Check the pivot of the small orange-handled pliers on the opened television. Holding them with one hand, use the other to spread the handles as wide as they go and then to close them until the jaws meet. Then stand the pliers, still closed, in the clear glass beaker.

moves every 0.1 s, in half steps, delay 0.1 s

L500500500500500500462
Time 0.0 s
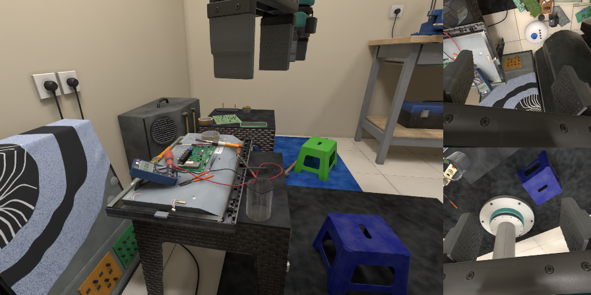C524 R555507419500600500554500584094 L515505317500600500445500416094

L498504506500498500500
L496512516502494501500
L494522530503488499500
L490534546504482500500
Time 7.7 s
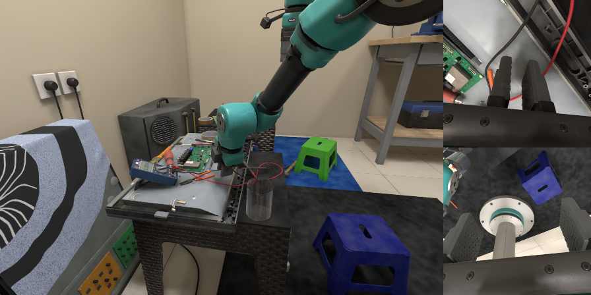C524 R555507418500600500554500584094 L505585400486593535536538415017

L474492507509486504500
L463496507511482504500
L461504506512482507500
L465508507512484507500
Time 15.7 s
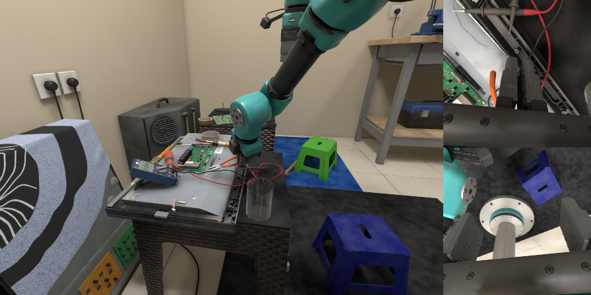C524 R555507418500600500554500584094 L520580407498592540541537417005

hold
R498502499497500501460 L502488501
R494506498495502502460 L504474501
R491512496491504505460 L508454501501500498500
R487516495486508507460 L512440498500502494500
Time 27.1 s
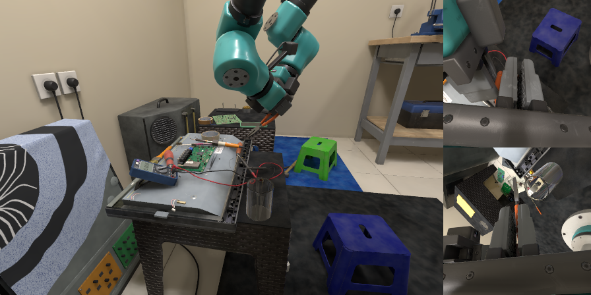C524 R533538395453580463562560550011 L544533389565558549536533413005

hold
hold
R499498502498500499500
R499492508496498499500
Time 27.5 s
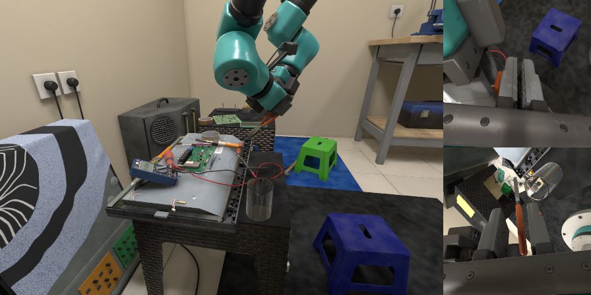C524 R533538395453580463562560550026 L544533389565558549536533413005

R499484519493496495500
R496476531491494494500
R498474538492492493500 L499502497
R499474539492492493500 L498506495497498497500
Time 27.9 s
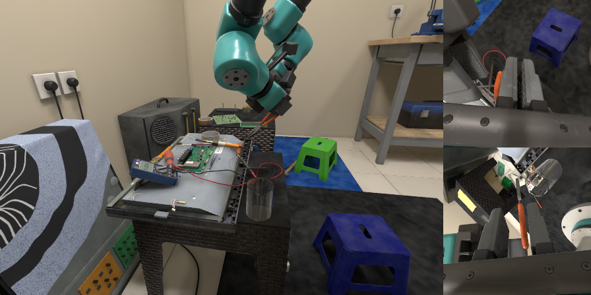C524 R532534400457579457563560549026 L544533389565558549536533413005

R500480532493494495500 L495514491494496489500
R501488524 L491520485490494481500
R501494518 L487526478488492476500
R502496516501500498500 L484530474487490473500
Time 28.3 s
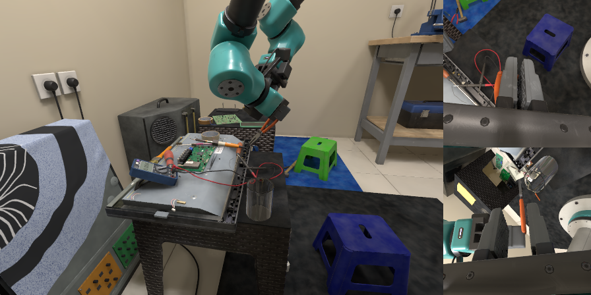C524 R533531406461579453563560549026 L543536386569554548542524413005

R504500512 L484532476486490471500
R504500512 L484532474486490471500
R504500512 L486530475486492471500
R502500512 L484526476487492473500
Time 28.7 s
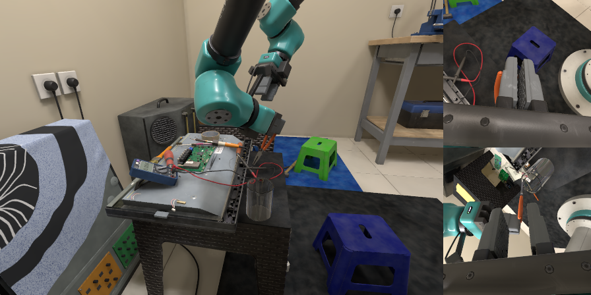C524 R533530409462580453563560549026 L539543381576543549552504415005

R502500512 L486522481489492478500
R501500507 L492516488493494486500
R501500503 L497508492495496491500
hold
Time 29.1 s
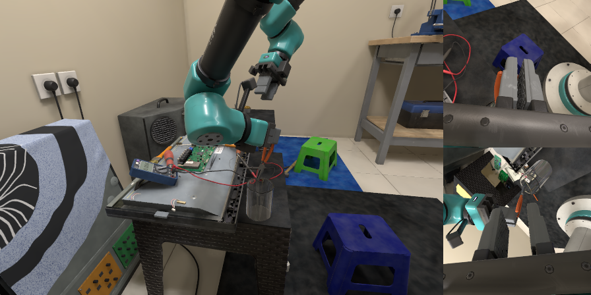C524 R534530411462580453563560549026 L537548377579535550556490418005

L500500500
hold
hold
L498508499
L496520499
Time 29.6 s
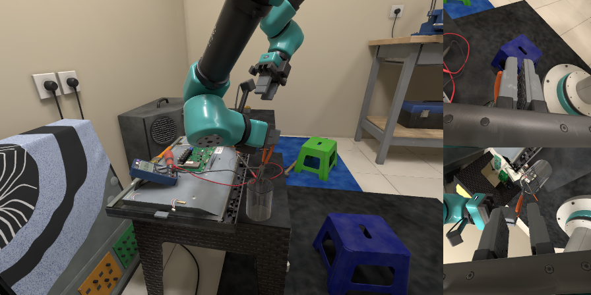C524 R534530411462580453563560549026 L537548377579535550556489418005

L495538496
L491556494
L490566494
L491566494
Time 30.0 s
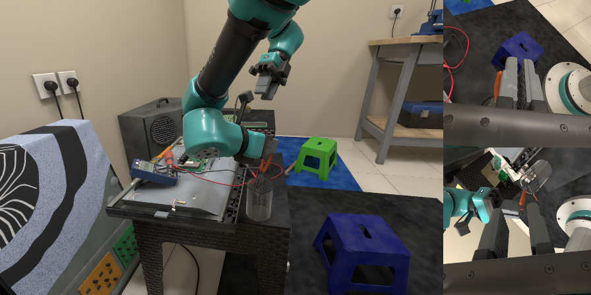C524 R534530411462580453563560549026 L535556376580535550556489418005

L494558498
L496550499
L498538499
L500524500
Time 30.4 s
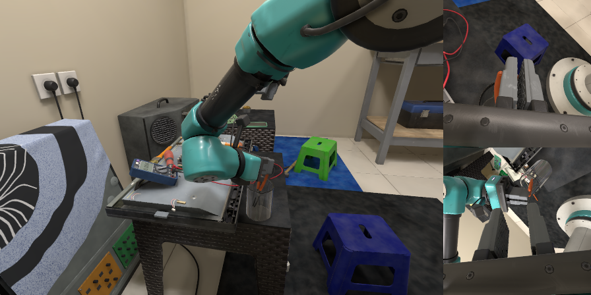C524 R534530411462580453563560549026 L534568375580535550556489418005

L500512500
hold
hold
L500500500
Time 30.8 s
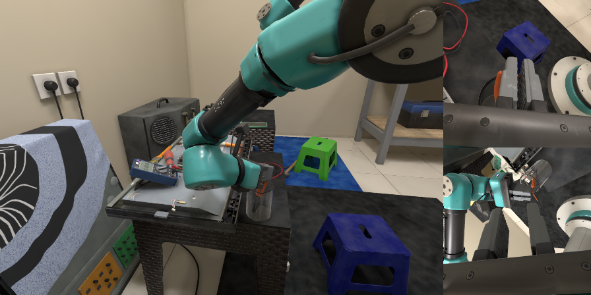C524 R534530411462580453563560549026 L534572375579535550556489418005

L500502500
L500506500
L500508500
L500508500
L500508500
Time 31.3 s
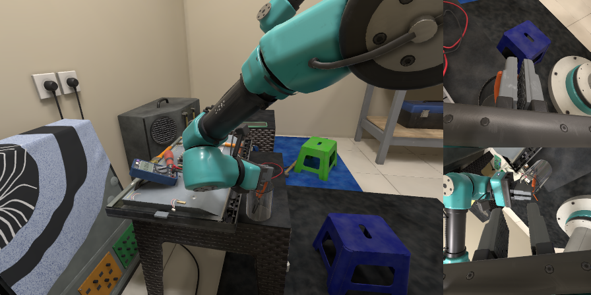C524 R534530411462580453563560549026 L534573375579535550556489418005

L500508500
L500508500
L500500500
hold
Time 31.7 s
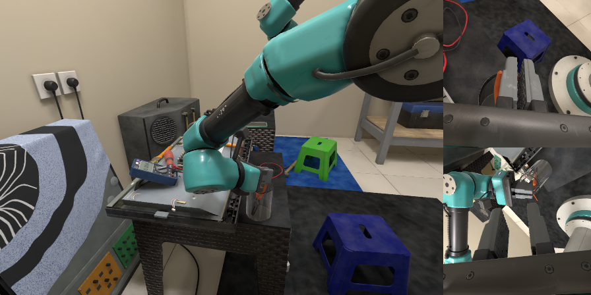C524 R534530411462580453563560549026 L534574375579535550556489418006

hold
hold
hold
hold
L500498500500500500510
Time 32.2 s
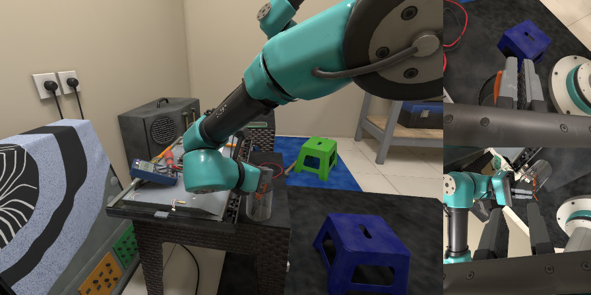C524 R534530411462580453563560549026 L534574375579535550556489418005

L500498500500500500508
L500500500
hold
hold
L496498499
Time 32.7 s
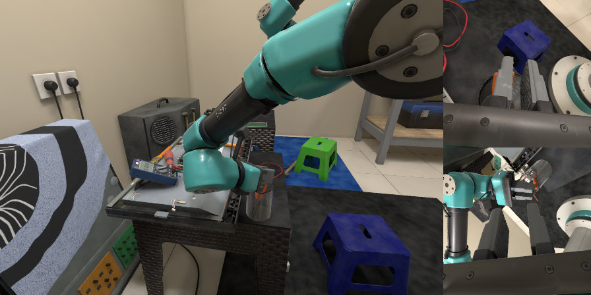C524 R534530411462580453563560549026 L534574375579535550556489418013

L493496495
L486490492
L481484488
L474474485
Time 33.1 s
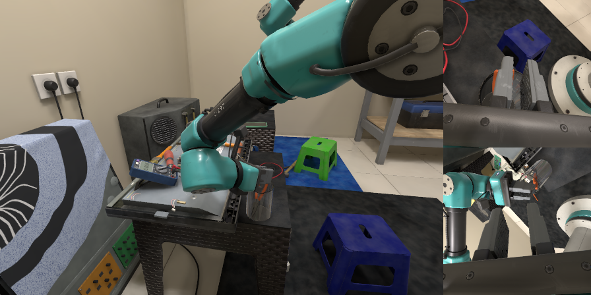C524 R534530411462580453563560549026 L532573374579535550556489418013

L471464482
L471456482
L471448482500502500537
L474440483
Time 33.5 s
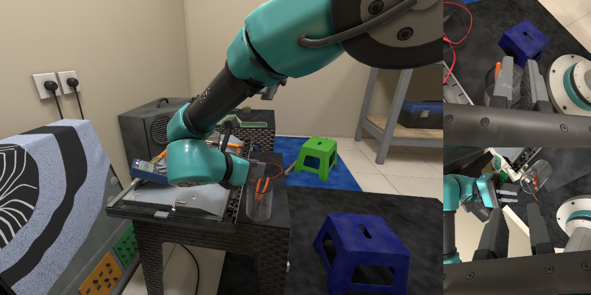C524 R534530411462580453563560549026 L526566371579535550556489418013

L479440487500500500500
L484450491
L491470494
L497486497
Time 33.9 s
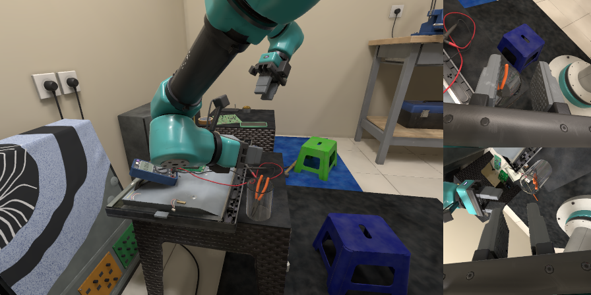C524 R534530411462580453563560549026 L522553368579535550556489418043

hold
L498498499
hold
hold
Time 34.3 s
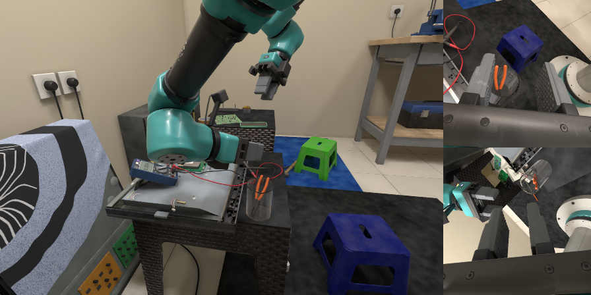C524 R534530411462580453563560549026 L521551367580535550556489418050

hold
hold
hold
hold
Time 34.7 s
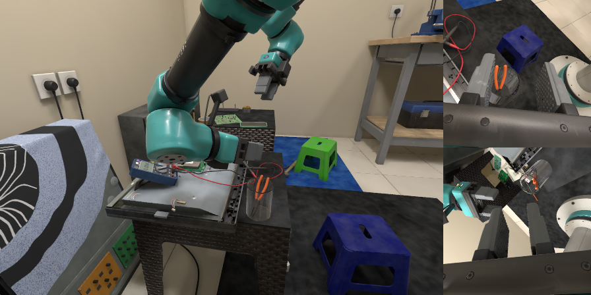C524 R534530411462580453563560549026 L521551367580535550556489418050

hold
hold
hold
hold
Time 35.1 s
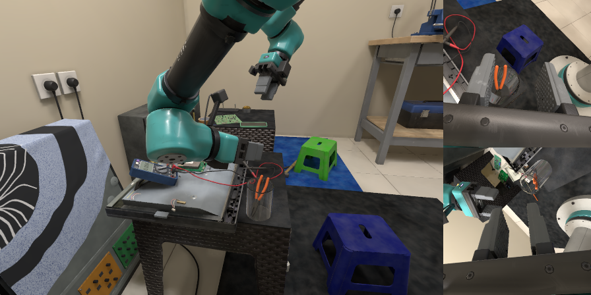C524 R534530411462580453563560549026 L521551367580535550556489418050

done
